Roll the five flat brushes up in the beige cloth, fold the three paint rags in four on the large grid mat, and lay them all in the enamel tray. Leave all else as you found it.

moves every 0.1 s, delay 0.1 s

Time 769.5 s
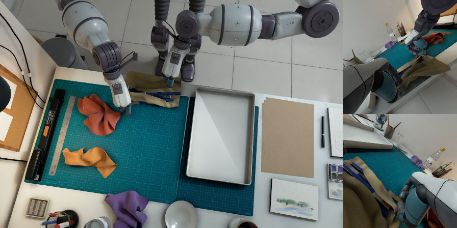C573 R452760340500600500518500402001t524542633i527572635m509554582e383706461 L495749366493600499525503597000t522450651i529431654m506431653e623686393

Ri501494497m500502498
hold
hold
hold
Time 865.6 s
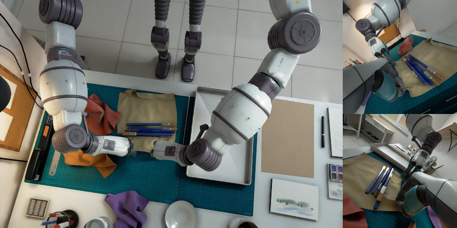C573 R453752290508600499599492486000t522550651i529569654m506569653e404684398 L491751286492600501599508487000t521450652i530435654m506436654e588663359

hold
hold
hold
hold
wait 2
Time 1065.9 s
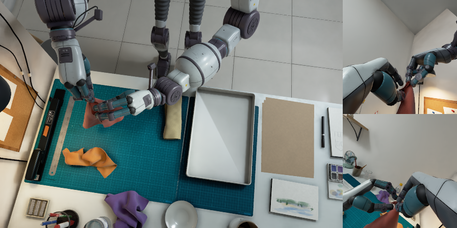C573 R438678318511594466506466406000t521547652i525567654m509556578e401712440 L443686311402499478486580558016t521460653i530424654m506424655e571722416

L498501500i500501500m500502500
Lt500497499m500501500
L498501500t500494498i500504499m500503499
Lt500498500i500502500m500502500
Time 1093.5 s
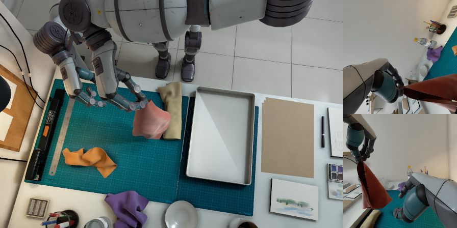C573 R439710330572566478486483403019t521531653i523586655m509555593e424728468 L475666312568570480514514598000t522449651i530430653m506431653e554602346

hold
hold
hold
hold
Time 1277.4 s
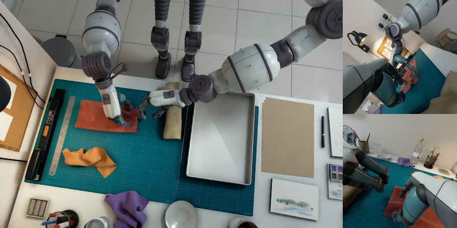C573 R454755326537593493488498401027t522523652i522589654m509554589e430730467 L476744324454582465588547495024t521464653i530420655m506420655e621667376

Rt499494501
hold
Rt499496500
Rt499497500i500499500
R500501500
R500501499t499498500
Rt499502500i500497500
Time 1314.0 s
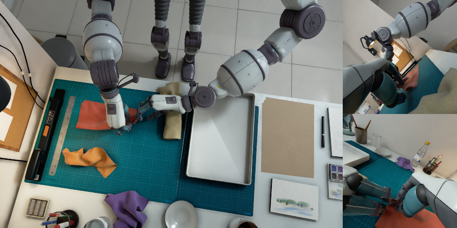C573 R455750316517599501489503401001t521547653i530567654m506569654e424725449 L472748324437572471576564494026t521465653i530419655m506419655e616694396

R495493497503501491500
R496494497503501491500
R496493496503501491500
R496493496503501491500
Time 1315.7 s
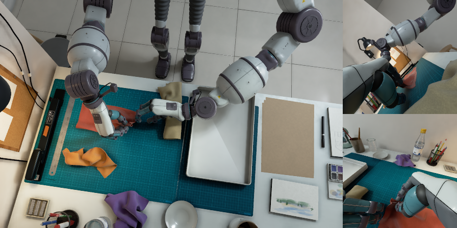C573 R452745312543589515489522403001t521547653i530567654m506569654e423721439 L471749321434572480575564484029t521467653i530417655m506417655e611693391

R499503496505500499500 L499501494501508500500i500499500m500499500
R499504496505500499500 L499501493501509500500
R499503495505500500500 L499500493501509499500t500501500i500499500m500498500
R499504495505500500500 L499501493501509499500
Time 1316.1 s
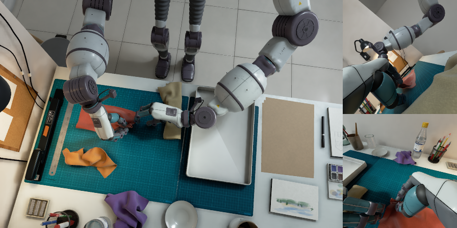C573 R452746311544587521489529405001t521547653i530567654m506569654e423719435 L471748319432572489572565476032t521468653i530416655m506416655e606691385

R499502496504500500500 L498500494500508499500
L499500496500505500500
R500501500501500500500
R501500500
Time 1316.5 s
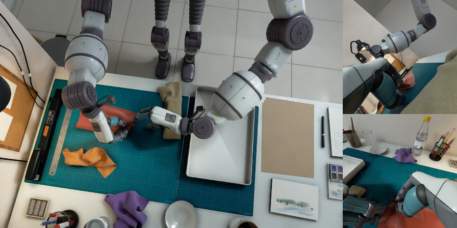C573 R451747309544586526489534407001t521547653i530567654m506569654e423718431 L470749317431573497570564468033t521469653i530415655m506414655e600689381

hold
hold
L500501500
L498501501500501500500t500501500i500499500
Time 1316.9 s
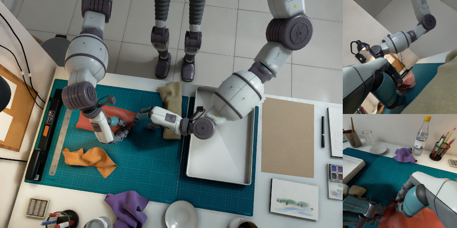C573 R452747309544586527489534407001t521547653i530567654m506569654e423717430 L471749317431573497570564468033t521469653i530415655m506414655e600689381

L493501502500502500500
L490501503499503500500t501502500m500499500
L489502503499504500500
L489502502499504500500i500499500
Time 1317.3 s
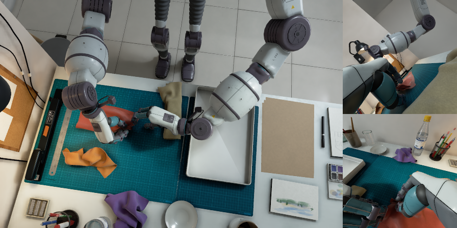C573 R452747309544586527489534407001t521547653i530567654m506569654e423717430 L468749317431572498569564466035t521469653i530414655m506414655e597689380

L488501502499504501500
L489501502499503501500
L490501502
L490500502
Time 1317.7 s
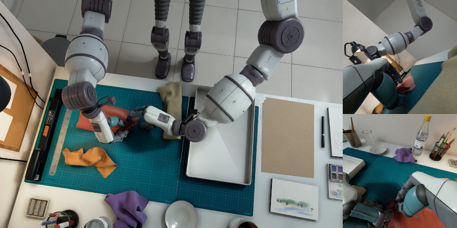C573 R452747309544586527489534407001t521547653i530567654m506569654e423717430 L464750318430572501566565462036t522470653i530414655m506414655e592690378

L490501502
L490501502t500501501
L490501502
L490501502
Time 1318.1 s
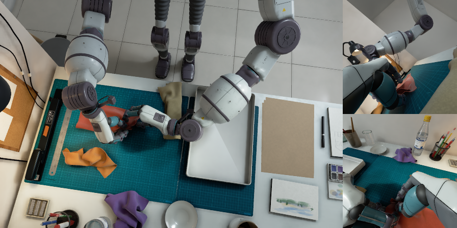C573 R452747309544586527489534407001t521547653i530567654m506569654e423717430 L460750319430572501566564461036t522470653i530414655m506414655e589690377

L490501502t500502500
L492501501
Lt500502500
L499501500t500502500
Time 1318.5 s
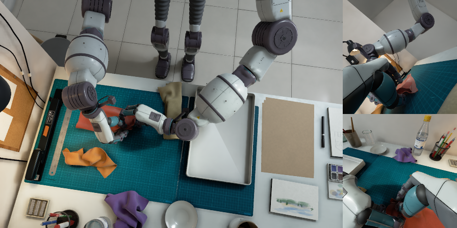C573 R452748309544586527489534407001t521547653i530567654m506569654e423717430 L456750320430572501566564461036t521470653i530413655m506414655e587691377

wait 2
Lt500503501
hold
R499501499
R499502498
R499502497i500499500
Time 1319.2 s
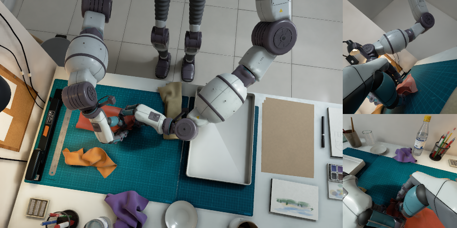C573 R452748309544586526489534407001t521547653i530567654m506569654e423717430 L456750320430572501566564461036t521470653i530413655m506414655e587691377

R500502497t500501500i500501500m500501500 Lt501504500
R500502497t500497501i500505501m500504501
R500502497t500496501i500505501m500505501
R500501497t500496500i500505500m500504500
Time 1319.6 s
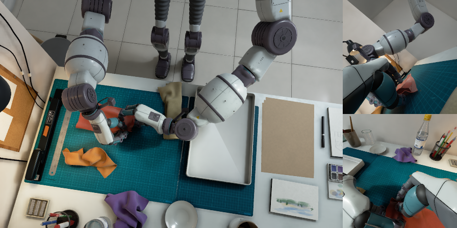C573 R451749308544586527489534407003t521546653i530569654m506570654e423717430 L455750320430572501566564461036t521470653i530413655m506414655e587691377

R499500497t500496500i500504500m500504500
R499500497t500498500i500502500m500501500
Rt500495500i500504500m500504500 Lt501504501
R500500498t500497500
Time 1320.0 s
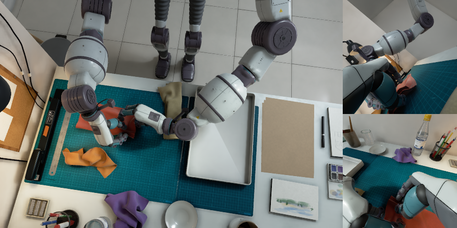C573 R451749307544586527489534407012t521542653i530575655m506575655e423717429 L455750320430572501566564461036t521470653i530413655m506414655e586691377

R499500498t500494500i500506500m500506500
R499500497t500498500i500502500m500502500
R499500497t500496500i500504500m500504500
R498495498499500500500t501496500i500504500m500504500
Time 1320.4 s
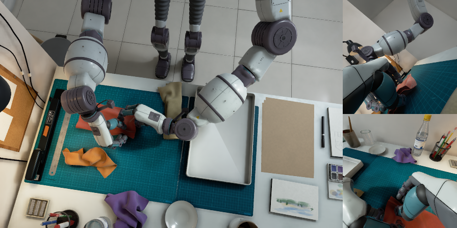C573 R451749306544586527489534407022t521536653i530579655m506580655e423716428 L455750320430572501566564461036t521470653i530413655m506414655e586691377

R493488501496500500500m500503500 Lt501505501
R490482503494500500500
R488480503494500501500
R487480506493499502500
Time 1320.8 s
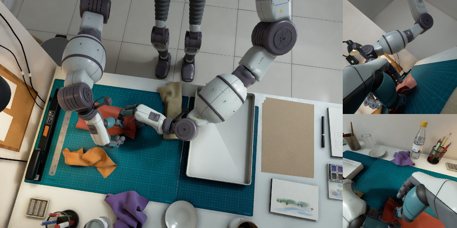C573 R449744306544587522489530405030t522533653i530583655m506583655e422717430 L455750320430572501566565461036t521470653i530413655m506414655e587691377

R485482512491497503500
R484484518489495503500
R483483520488495503500 Lt500505500
R483483521489495503500
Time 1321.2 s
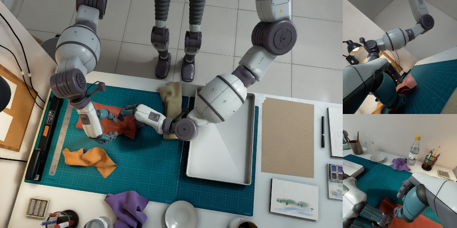C573 R443738309540591514491519402030t522533653i530583655m506583655e417718437 L455750320430572501566565461036t521470653i530413655m506414655e587691377

R483484520489494504500
R484487522489494504500
R485492527490495503500
R485496531490495503500
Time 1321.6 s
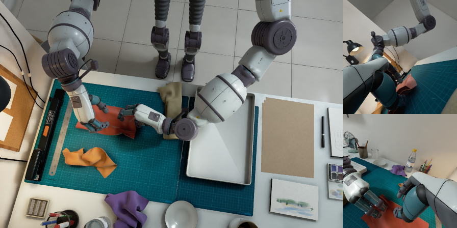C573 R435730318533594499499500400030t522533653i530583655m506583655e410720450 L455750320430572501566565461037t521471653i530413655m506414655e586691377

R485497532490495504500
R485497533491494504500 Lt501505501
R485497533491494504500
R488498525493496503500
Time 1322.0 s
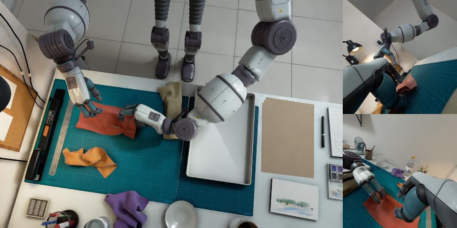C573 R429728331528595488507486401030t522533653i530583655m506583655e404720469 L455750320430572501566565461037t521471653i530413655m506414655e586691377

R494500513
R499500502
Lt501504501
hold
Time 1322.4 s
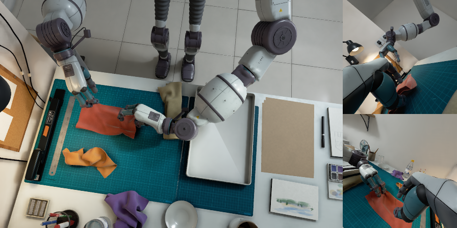C573 R425727338526595482511479403030t522532653i530583655m506583655e401720478 L455749320430572501566564461037t521471653i530413655m506414655e586691377

hold
R497501508499500500500 L500501500500496499500t500504501i500501500m500501500
R495501516498500501500 L499502499501492499500t500501501i500502500
R494500520e500500523 L499502499501489500500t500497499i500503499m500502499
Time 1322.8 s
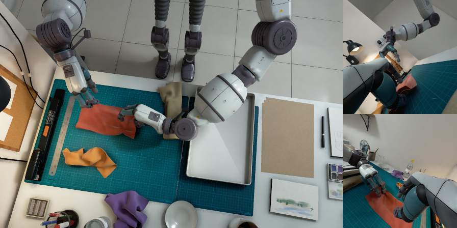C573 R425727337526595483511480403030t522533653i530583655m506583655e401720479 L455750320430572501566564462037t522471653i530414655m506414655e587691377

R494499520499500501500 L498501499501489500500t500499500i500502500m500502500
R494500519499500501500 L497501499501489500500
R494501519499500501500 L498500498500489500500t499500500m500501500
R494501519499500501500 L498500499500489501500t500498500i500502500m500501500
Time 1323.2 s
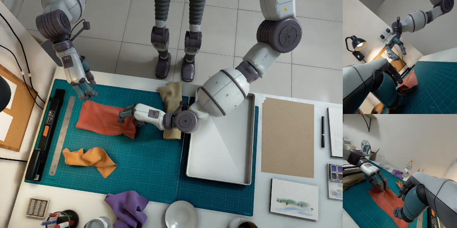C573 R423727346524595480511477403030t522533653i530583655m506583655e400719489 L455750319432573491572564474031t522468653i530416655m506416655e593693381

R495500519499500501500 L498500500500489501500t500499500m500502500
R496500519 L500501500m500501500
R497501518499500501500 L501500499500497500500t500495499i500504499m500502499
R498501517 L501501499t500498500i500502500m500503500
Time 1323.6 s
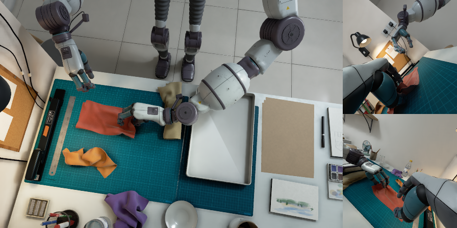C573 R420728353523595479511476404030t522533653i530583655m506583655e399717498 L454750318434573482575564484029t522467653i530418655m506417655e596695384

R498501517499501501500 L501502500m500501500
R498500518e505498520 L502502500t500496499i500502499m500502499
R498501518499500501500e505497520 Lt500499500i500502500m500502500
R498500517 L502501500t500497500i500504500m500504500
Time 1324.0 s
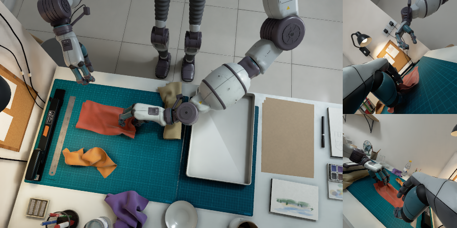C573 R419728360522595477511474404030t522533653i530583655m506583655e400716507 L455751318434573482575564485024t522464653i530420655m506419654e597695385

R498501517 Li500502501
R497501518499500501500 L502502500t500497500i500504500m500504500
R498500517 Lt500497500i500504500m500504500
R500500516499501500500 L502501500t499497500
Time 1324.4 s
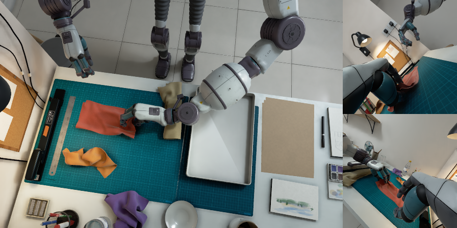C573 R418728368521595476511473404030t522533653i530583655m506583655e401714515 L456751318434573482575564485016t522461653i530424655m506424654e597695385

R501500513 Lt499497500i500503500m500504500
R503501512499500500500 L501502499t500497500
R502501512 L501502499t500499500m500501500
R501501512499500500500 L501502500t501495499i500504499m500501500
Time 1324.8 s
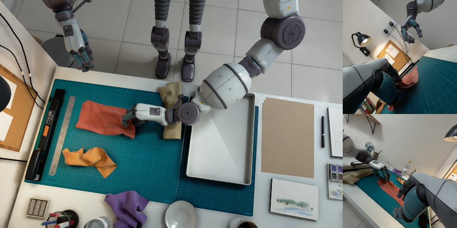C573 R418727374520594474510472405030t522533653i530583655m506583655e403712522 L456751318434573482575564485009t521458653i530428655m506428654e597695385

R501500512499500500500 L502501500t500499500i500503500m500503500
R502500512499500500500 Lt500497500i500504500m500505500
R502500511499500499500e507497514 L501501500i500503501m500505500
R501500507 L501501500t500497500i500504500m500505500
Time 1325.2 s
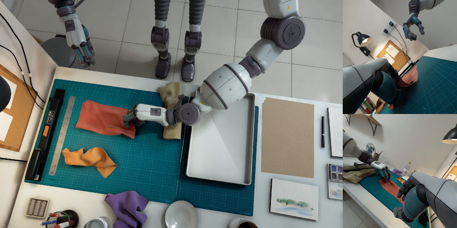C573 R419728379520594473511470405030t522533653i530583655m506583655e405710529 L457752318434573482575564485003t522455653i530431654m506431654e597695386

Lt500497500i500505500m500505500
Lt500496500i500506499m500505500
Lt500495500i500506499
Lt500497499i499504499m500501499
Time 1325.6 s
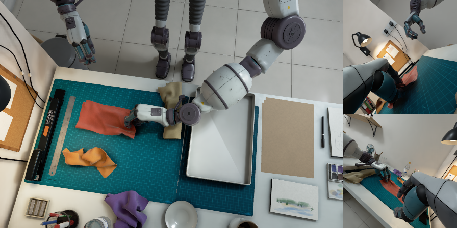C573 R419728381521594472510469405030t522533653i530583655m506583655e406710531 L457752318434573482575564485000t521454654i530434656m506436655e597695386

Lt500493498i499507498m500503499
hold
hold
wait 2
L498496500500501498500
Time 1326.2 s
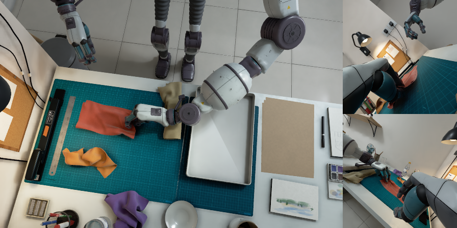C573 R419728381521594472510469405030t522533653i530583655m506583655e406710531 L457752318434573482575564485000t521455654i530436655m505438655e597695386

L497491500500501496500
R500500500 L496488499500501495500
L497489500501501495500
L497489500501501495500
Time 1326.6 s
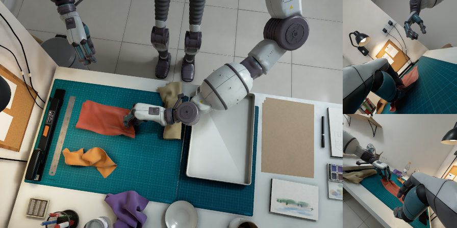C573 R419728381521594472510469405030t522533653i530583655m506583655e406710531 L456749318437576482578561484000t521455654i530436655m505438655e598691382

L497488500500501494500t501492498i500506498m501503499
L492487501500501492500t501491498i500507498
L486484502500501490500
L483483502499501489500t501490497m500503498
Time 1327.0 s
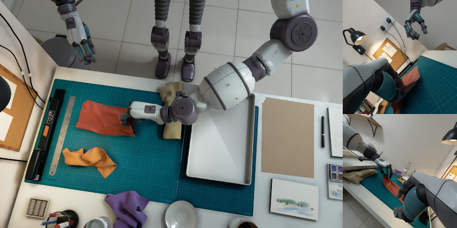C573 R419728381521594472510469405030t522533653i530583655m506583655e406710531 L455745318444581483583554484000t521455654i530436655m506438655e599681374

L483483503499501489500t501489497i499508497
L484483503499501488500m500504498
L483483503499501488500
L480485504500501487500t501488497
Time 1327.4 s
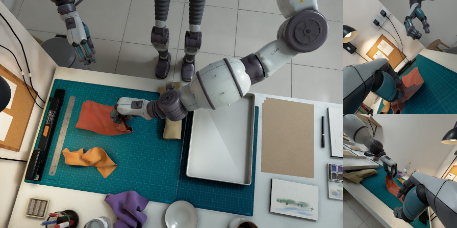C573 R419728381521594472510470405030t522533653i530583655m506583655e406710531 L449739319455588483589542483000t521455654i530437655m506439655e593659359

L477490505500501486500
L474490504499501485500
L474491504499501485500
L475491505499500484500
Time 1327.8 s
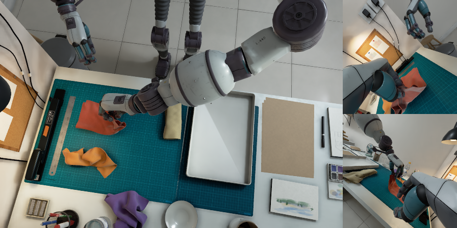C573 R419728381521594472510470405030t522533653i530583655m506583655e406710531 L440734321474595482595523481000t521455654i530437655m506439655e573630347

L475492505498500484500
L475495505497500485500
L475500506496500487500e431464513
L475502506496499487500e436474517
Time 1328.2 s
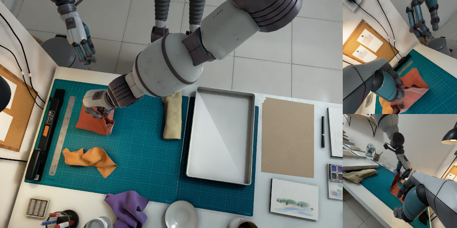C573 R419728381521594472510470405030t522533653i530583655m506583655e406710531 L432732322492598480598504480000t521455654i530437655m506439655e543606347

L475503506496499487500e440481519
L474502505495500487500e444488521
L477504506496500488500e452496519
L484500504497500493500e470497513
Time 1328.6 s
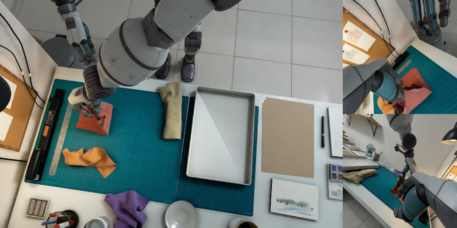C573 R419728381521594472510470405030t522532653i530583655m506583655e406710531 L422734324512596474597483482000t521456654i530437655m506439655e519599354

L494501502e488499505
Le497499501
hold
hold
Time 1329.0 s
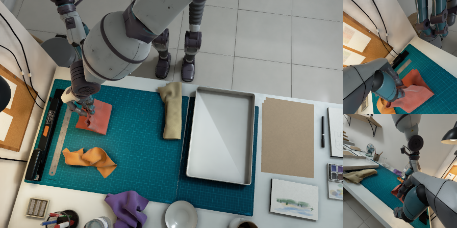C573 R419728381521594472510470405030t522533653i530583655m506583655e406710531 L418734325518594472595476482000t521456654i530437655m506439655e512598357

hold
hold
hold
hold
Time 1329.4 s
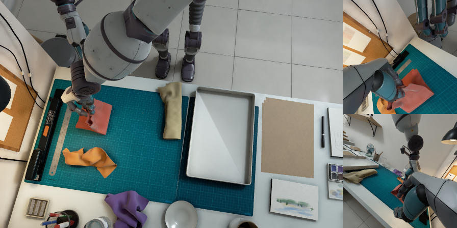C573 R419728381521594472510469405030t522533653i530583655m506583655e406710531 L418734325518594472596476482000t521456654i530437655m506439655e511598357

hold
hold
hold
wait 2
L495504502498500496500e491505504
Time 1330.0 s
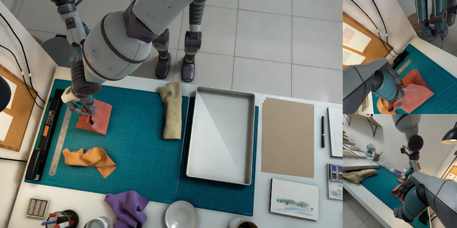C573 R419728381521594472510469405030t522533653i530583655m506583655e406710531 L418734325518594472596476482000t521456654i530437655m506439655e512598357

L489509504497500493500e482511507
L485512506496501492500e478515509
L486512505496501492500e480516509
L486509503496501493500e481517509
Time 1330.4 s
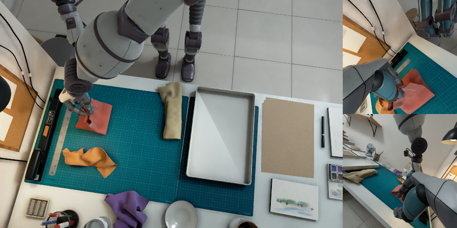C573 R420728381521594472510470405030t522533653i530583655m506583655e406710531 L416736326524592470594470483000t521456654i530437655m506439655e506603359

L488511504496500493500e483520509
L490512504496501494500e486519507
L491510503497501496500e489515506
L493511503498501497500e491515505
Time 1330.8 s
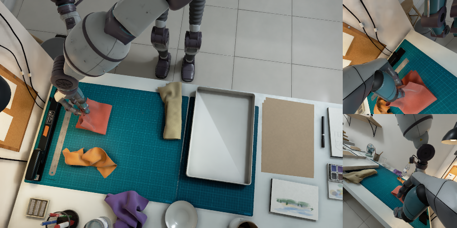C573 R419728381521594472510469405030t522533653i530583655m506583655e406710531 L410741328534587464590459484000t521456655i530437655m506439655e500610362

L493510502497501497500e492514506
L494511502497501497500e493515505
L493511504498501498500e493516505
L495509503498500498500e495514504
